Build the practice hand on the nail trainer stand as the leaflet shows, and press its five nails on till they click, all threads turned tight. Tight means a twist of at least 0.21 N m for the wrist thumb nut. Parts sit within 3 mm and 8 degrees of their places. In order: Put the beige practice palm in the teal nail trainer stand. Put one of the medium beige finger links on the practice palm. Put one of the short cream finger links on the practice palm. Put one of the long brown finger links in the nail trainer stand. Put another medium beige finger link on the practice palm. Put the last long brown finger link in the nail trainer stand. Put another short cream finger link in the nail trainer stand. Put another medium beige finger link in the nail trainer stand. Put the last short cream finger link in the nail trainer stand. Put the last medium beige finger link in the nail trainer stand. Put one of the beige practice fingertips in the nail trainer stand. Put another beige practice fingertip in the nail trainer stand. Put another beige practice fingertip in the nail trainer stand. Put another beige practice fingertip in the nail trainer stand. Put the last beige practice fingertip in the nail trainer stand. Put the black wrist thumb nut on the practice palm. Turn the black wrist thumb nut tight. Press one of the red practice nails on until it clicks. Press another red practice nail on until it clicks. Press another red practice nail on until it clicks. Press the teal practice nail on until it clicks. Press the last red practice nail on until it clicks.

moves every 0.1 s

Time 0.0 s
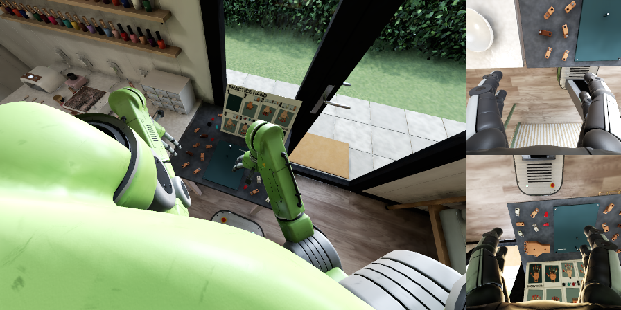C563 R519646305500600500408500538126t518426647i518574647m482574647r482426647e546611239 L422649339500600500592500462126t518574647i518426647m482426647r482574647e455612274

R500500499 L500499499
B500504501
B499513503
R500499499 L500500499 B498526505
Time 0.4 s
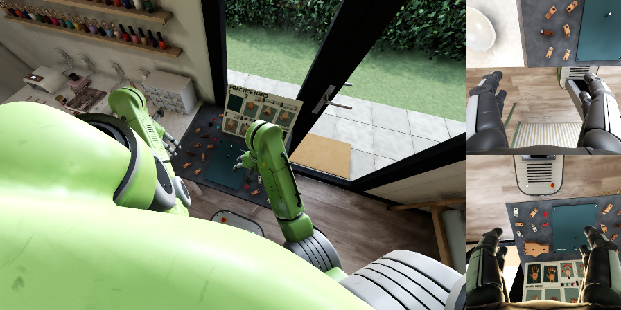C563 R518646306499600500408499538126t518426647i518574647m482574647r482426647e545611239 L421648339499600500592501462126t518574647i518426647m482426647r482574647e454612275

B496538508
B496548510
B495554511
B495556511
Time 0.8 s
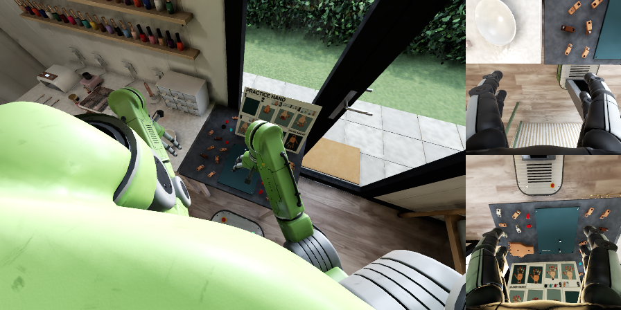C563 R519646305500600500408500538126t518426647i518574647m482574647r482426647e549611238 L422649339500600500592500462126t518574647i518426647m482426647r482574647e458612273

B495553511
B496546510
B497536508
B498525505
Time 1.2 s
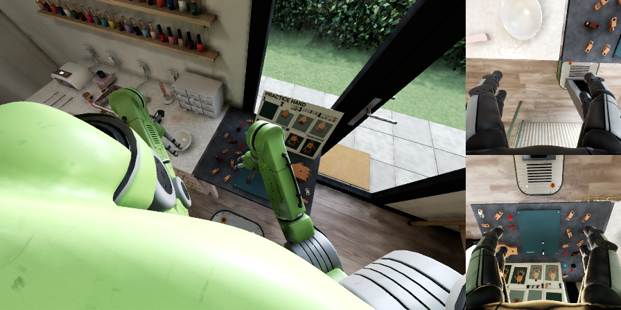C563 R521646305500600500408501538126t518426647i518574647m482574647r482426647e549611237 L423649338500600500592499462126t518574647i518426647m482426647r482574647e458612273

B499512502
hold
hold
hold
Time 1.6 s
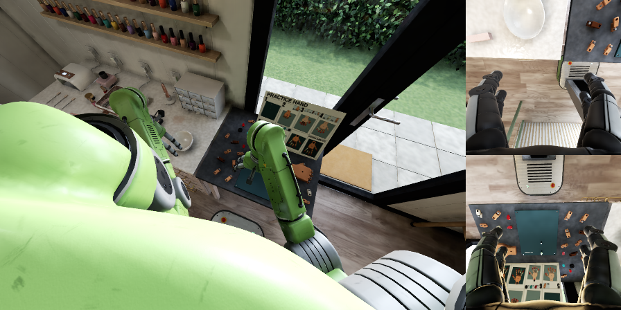C563 R520646305500600500408500538126t518426647i518574647m482574647r482426647e546611238 L422648339500600500592500462126t518574647i518426647m482426647r482574647e454612274

hold
hold
R498500500
R500504499e500504500 L500504499e500504500
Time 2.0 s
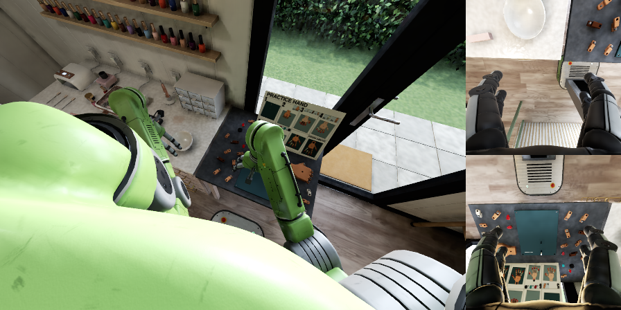C563 R520646305500600500408500538126t518426647i518574647m482574647r482426647e546611238 L422649339500600500592500462126t518574647i518426647m482426647r482574647e455612274

R501511498e500512500 L502511498e500512500
R502520498e500520500 L502519498e500520500
R502526499e500526500 L501525499e500525500
R501529499e500528500 L500528499e500528500
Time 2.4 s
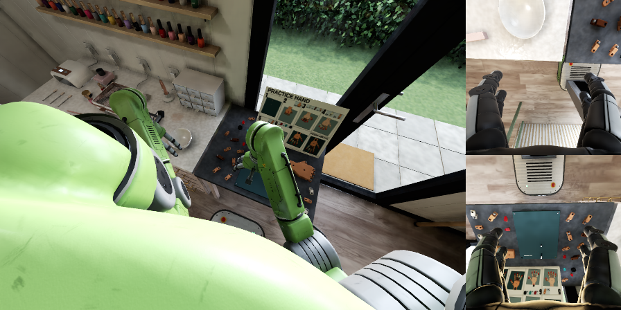C563 R520647305500600500408500538126t518426647i518574647m482574647r482426647e546610239 L422650339500600500592500462126t518574647i518426647m482426647r482574647e454611274

R500527499e500527500 L500526499e500527500
R499523499e500524500 L500523499e500524500
R500517499e499519501 L500517499e499519501
Re499510501 L501509499e499511501
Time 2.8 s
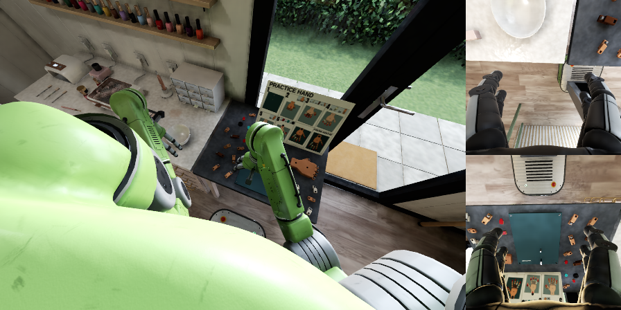C563 R520647305500600500408500538126t518426647i518574647m482574647r482426647e546611238 L422650339500600500592500462126t518574647i518426647m482426647r482574647e455612274

Le500503500
hold
R500501499
hold
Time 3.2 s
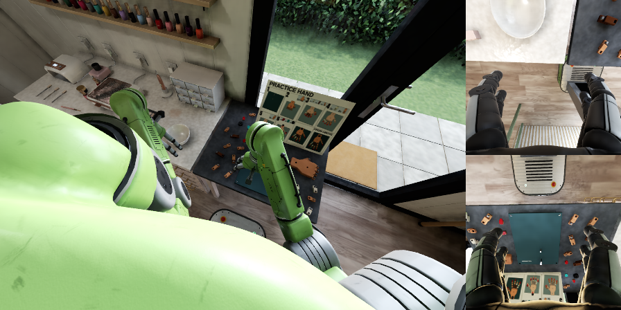C563 R520647305500600500408500538126t518426647i518574647m482574647r482426647e546612239 L422650339500600500592500462126t518574647i518426647m482426647r482574647e455613274

R501500499t500502500i500499500m500499500r500501500 Lt500498500i500502500m500502500r500498500
R508504503500495500500t500504501i500494502m500494502r500506502 Lt500496501i500506502m500506502r500494502
R518509509500488500500t500501500i500499500m500499500r500501500 Lt500499500i500501500m500501500r500499500
R530515515500480500500t500504499i500496499m500496499r500504499 Lt500496500i500503500m500503500r500497500
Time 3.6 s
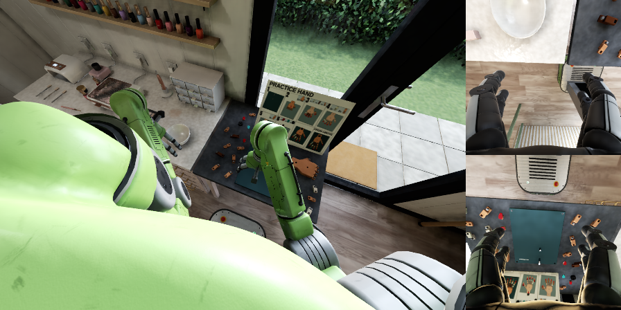C563 R524649308500600500404500528126t518429647i518571647m482571647r482429648e546613239 L422650339500600500592500462126t518571647i518429647m482429647r482571647e455613274

R538519520500475500500t500506502i500491503m500491503r500509503 Lt500491503i500514504m500514504r500486504
R545523523500471500500t500500499i500501499m500501499r500499499 Lt500500499i500499499m500499499r500501499
R549525525501467500500t500503500i500498499m500498499r500502499 Lt500498499i500501499m500501499r500499499
R552527526501465500500t500502499i500500498m500500498r500500498 Lt500500498i500498497m500498497r500502497
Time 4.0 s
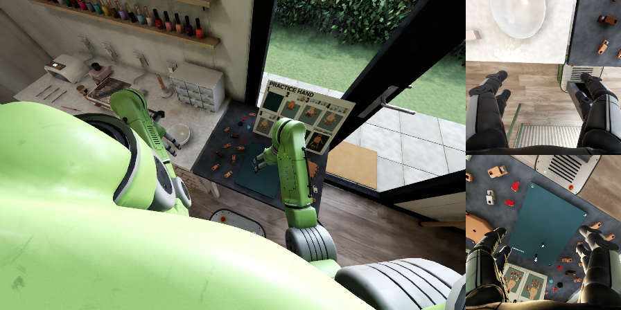C563 R543659318499600499401499485117t518433647i518566647m482566647r482434647e548616243 L422650339500600500592500462117t518567647i518434648m482434648r482566648e455613274

R552527525501465499500t500505500i500497499m500497499r500503499e509502517 Lt500496500i500503499m500503499r500497499
R553526525501465499500i500496500m500496500r500504500e510501519 Lt500496500i500503499m500503499r500497499
R553526524502465499500t500505500i500496500m500496500r500504500e512500521 Lt500495500i500504500m500504500r500496500
R552526523502466499500t500507500i500495500m500495500r500504500 Lt500497500i500504500m500504500r500496500
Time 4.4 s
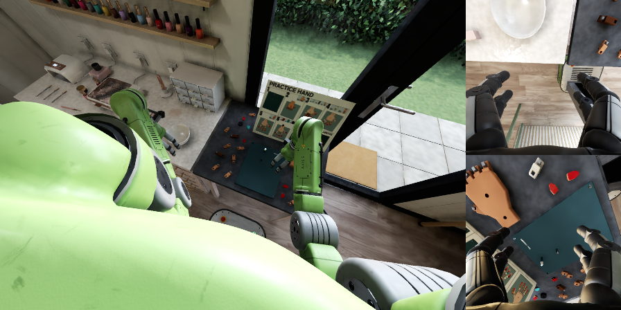C563 R564670328500600499420499440107t518439647i518562647m482562647r482438647e552616252 L422650339500600500592500462108t518561647i518438647m482438647r482562647e455613274

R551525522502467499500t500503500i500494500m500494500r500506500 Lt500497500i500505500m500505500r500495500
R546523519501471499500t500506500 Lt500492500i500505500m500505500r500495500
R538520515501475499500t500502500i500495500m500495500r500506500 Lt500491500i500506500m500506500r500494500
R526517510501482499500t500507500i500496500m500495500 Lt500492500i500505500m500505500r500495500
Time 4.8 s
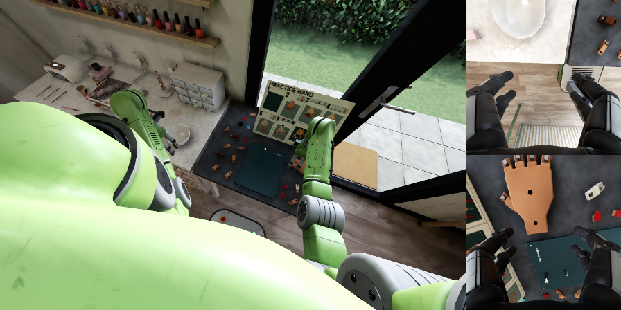C563 R581680336500600499450499414095t518445647i518556647m482556647r482444647e559616262 L422650339500600500592500462093t518553647i518444647m482444647r482556647e454613274

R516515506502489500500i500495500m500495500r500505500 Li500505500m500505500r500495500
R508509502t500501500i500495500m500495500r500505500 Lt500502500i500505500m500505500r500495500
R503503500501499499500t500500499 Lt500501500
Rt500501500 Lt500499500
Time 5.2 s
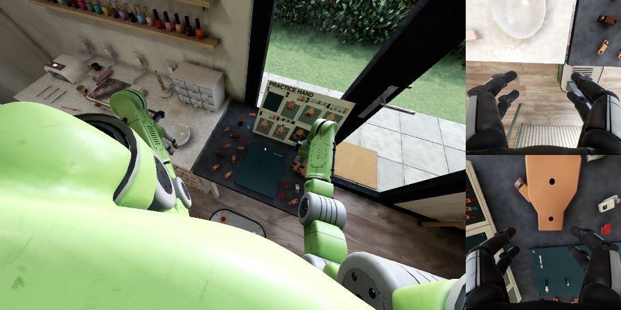C563 R585683337500600500455500411087t518448647i518551647m482551647r482449647e561617264 L422650339500600500592500462087t518552647i518449647m482449647r482551647e454613274

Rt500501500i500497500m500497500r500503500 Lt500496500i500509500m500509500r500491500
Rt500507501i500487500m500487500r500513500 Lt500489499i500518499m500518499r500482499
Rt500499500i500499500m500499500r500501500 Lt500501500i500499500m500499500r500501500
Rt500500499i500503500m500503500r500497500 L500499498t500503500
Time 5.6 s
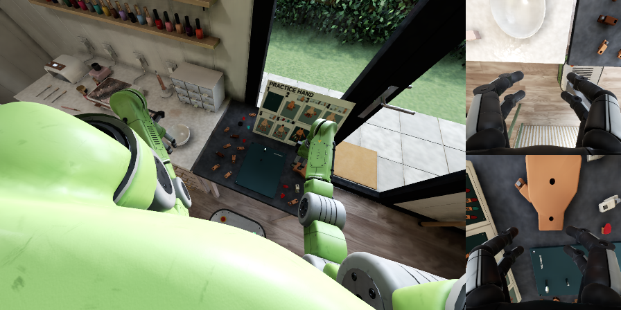C563 R585683337500600500455500411078t518451647i518545647m482545647r482455647e561617264 L422650339500600500592500462074t518547647i518457647m482457647r482543647e454613274

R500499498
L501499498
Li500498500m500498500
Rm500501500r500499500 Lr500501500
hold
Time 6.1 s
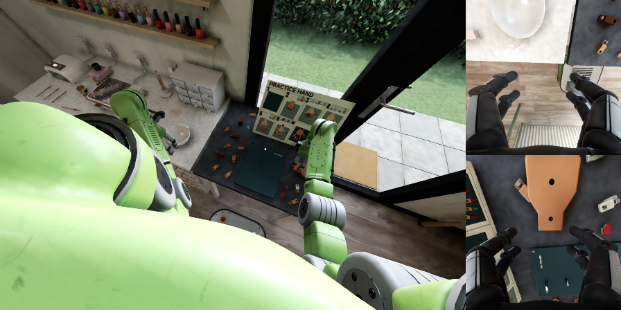C563 R585683337500600500455500411083t518450646i518549647m482549647r482451647e561617263 L422650338500600500592500462084t518550647i518450647m482450647r482549647e455613273

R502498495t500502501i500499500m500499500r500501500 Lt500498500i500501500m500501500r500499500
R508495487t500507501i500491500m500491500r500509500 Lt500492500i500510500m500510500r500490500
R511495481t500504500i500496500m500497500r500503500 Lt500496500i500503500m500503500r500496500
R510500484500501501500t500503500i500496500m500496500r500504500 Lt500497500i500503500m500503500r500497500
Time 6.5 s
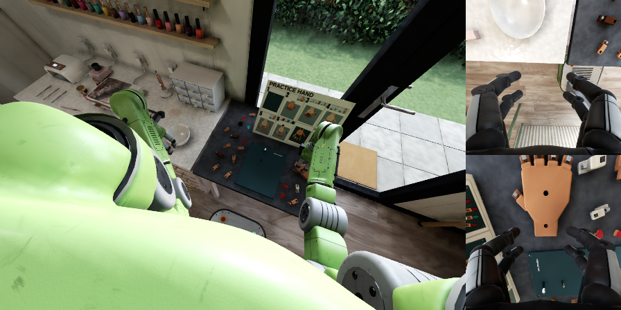C563 R588682332500600500455500411073t518455647i518544647m482545647r482455647e561617260 L422650338500600500592500462073t518545647i518455647m482455647r482544647e455613273

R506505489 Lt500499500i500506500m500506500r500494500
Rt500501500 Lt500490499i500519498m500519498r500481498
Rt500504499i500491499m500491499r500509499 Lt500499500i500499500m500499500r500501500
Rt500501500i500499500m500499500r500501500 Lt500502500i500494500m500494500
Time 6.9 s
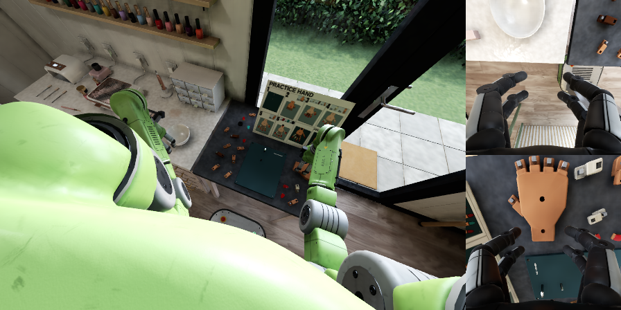C563 R589683330500600500454500411066t518458646i518540646m482540646r482460646e561618258 L422650338500600500592500462062t518540647i518463647m482463647r482537647e455613273

Lt500505500
hold
R500504499 Lt500498500i500501500m500501500r500499500
R501513499
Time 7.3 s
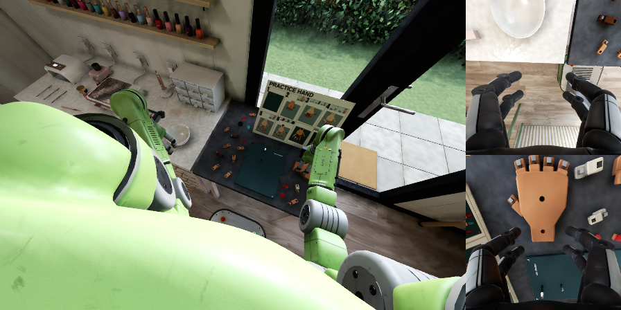C563 R589684330500600500454499411069t518457647i518542647m482542647r482458647e561618259 L422650338500600500592500462069t518542647i518457647m482457647r482543647e455613274

R501521500 Lt500495500i500505500m500505500r500495500
R500524500 Li500506500m500506500r500495500
R500522499t500505500i500494500m500495500r500505500 Lt500487498i500519497m500519497r500481497
R500516499t500511500i500489500m500489500r500511500 Lt500496500i500503500m500503500r500496500
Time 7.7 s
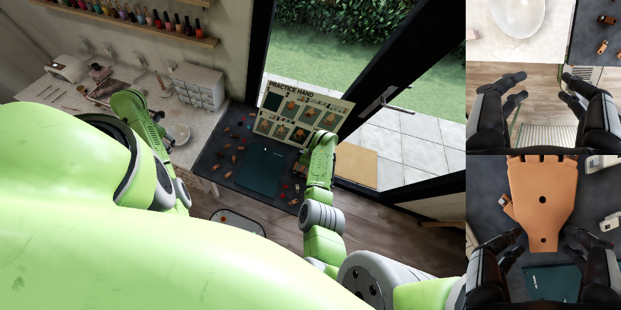C563 R589694330499600499454499411064t518460647i518540647m482540647r482460647e561621259 L422650338500600500592500462048t518533646i518469645m482469645r482531646e455613273

R500509499t500512500i500488500m500488500r500512500 Lt500491499i500511498m500511498r500489498
R500504499501500499500t500501500i500498500m500498500r500502500 Lt500503501i500495501m500495501r500505501
Rt500512497i500481495m500484496r500516496
R500501498t500525492i500463487m500466488r500533488
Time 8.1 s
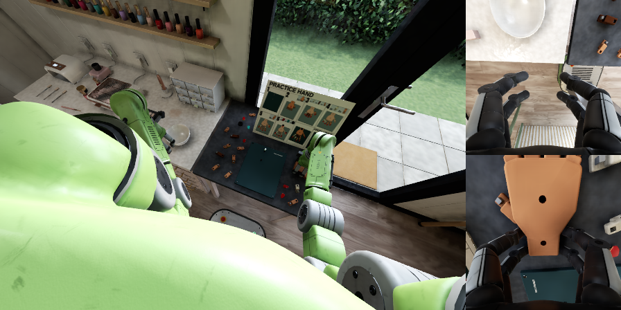C563 R589695331500600500454500411053t518465646i518534646m482532646r482469646e561622259 L422650338500600500592500462051t518534647i518467646m482467646r482533646e455613274

Rt500535487i500453478m500455479r500544479 Lt500499500i500500501m500500501r500500501
Rt500533488i500454480m500457480r500543480 L500499499r500498500
Ri500455480 Li500502500m500502500
Rr500542481 Lt500499500
Lt500498500i500503500m500503500r500497500
Lt500497499i500505499m500505499r500495499
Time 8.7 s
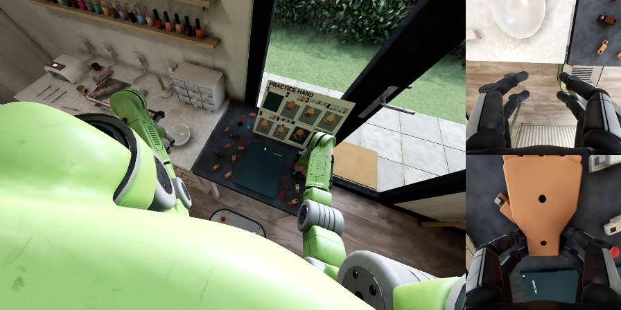C563 R589696330500600500454500411050t518467646i518533646m482531646r482470646e561622259 L422650338500600500592500462048t518532646i518468647m482468647r482532647e455613273

Lt500489497i500517496m500517496r500484496
Lt500499500i500502500m500502500r500498500
Lt500492499i500511498m500511498r500489498
Lt500502502i500495502m500495502r500504502
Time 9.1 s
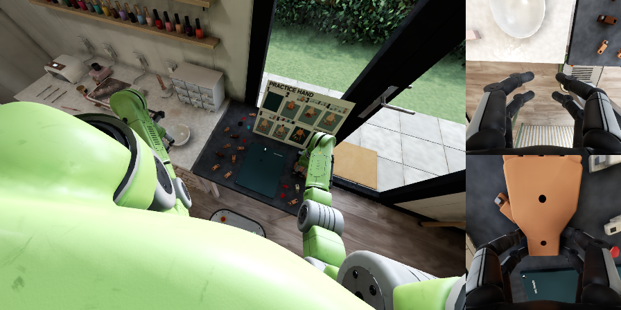C563 R589696330500600500454500411050t518467646i518533646m482531646r482470646e561622259 L422650338500600500592500462033t518526645i518478645m482478645r482523645e455613273

Lt500498500i500504500m500504500r500496500
Lt500490497i500516495m500516495r500485495
Lt500500501i500499501m500499501r500501501
Lt500494499i500506498m500506498r500493498
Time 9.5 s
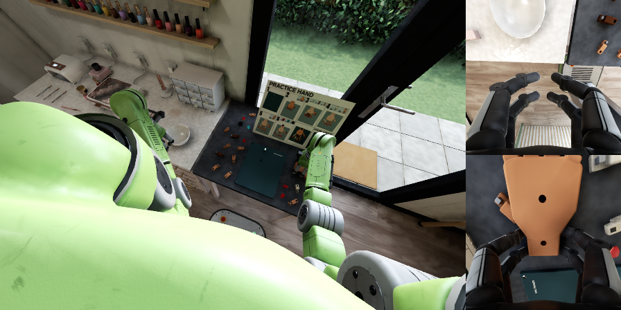C563 R589696330500600500454500411050t518467646i518533646m482531646r482470646e561622259 L422650338500600500592500462016t518519644i518487644m482487644r482514643e455613273

Lt500504502i500490503m500490503r500509503
hold
hold
R500487499 L496509507t500500501i500498501m500498501r500502501
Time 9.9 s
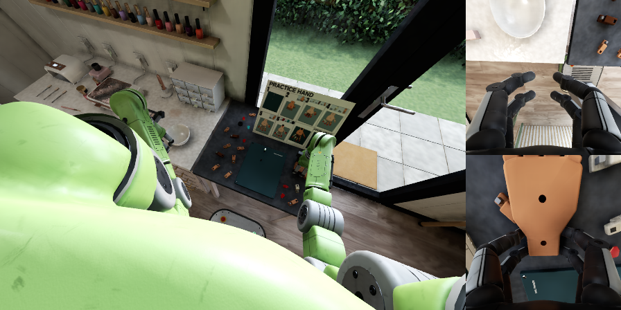C563 R589696330500600500454500411050t518467646i518533646m482531646r482470646e561622259 L422650338500600500592500462029t518523646i518478646m482478646r482521646e455613273

R498475500500502500500 L492519515t500499500
R490467506500509500500 L490530523500503500500
R479466513500519500500 L491537526500510500500
R465475522500533500500 L503537520500527501500
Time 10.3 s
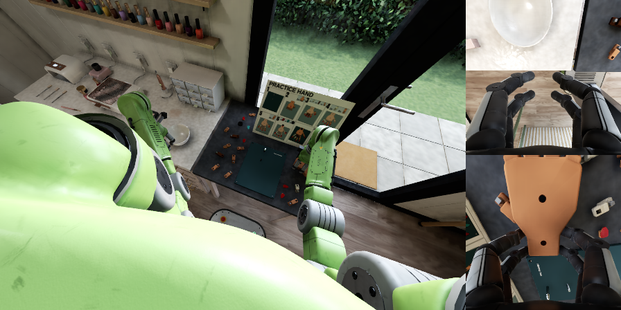C563 R585684333500600500443500418050t518467646i518533646m482531646r482470646e560619260 L419661347500600499590499457028t518522646i518478647m482478647r482522647e451620281

R454486528500543500500 L517531510500544501500
R449494530500548500500 L530521498500554501500
R450496529500549500500 L536513490500556502500e514500477
R452498527500549500500 L540509487501556502500e514497473
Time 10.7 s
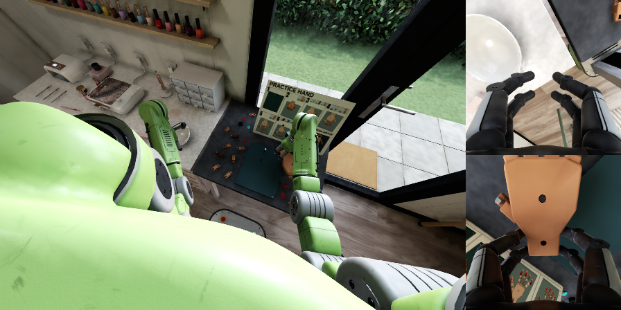C564 R565681345501600500405501469050t518467646i518533646m482531646r482470646e555619268 L429671347497600498542499409028t518522646i518478647m482478647r482522647e455623276

R454498524501546500500e485495524 L541508487501556502500
R460498520501539500500e491495513 L542508488500556502500e508503475
R500499499500500500500e500499501 L500499499500500500500e500500501
hold
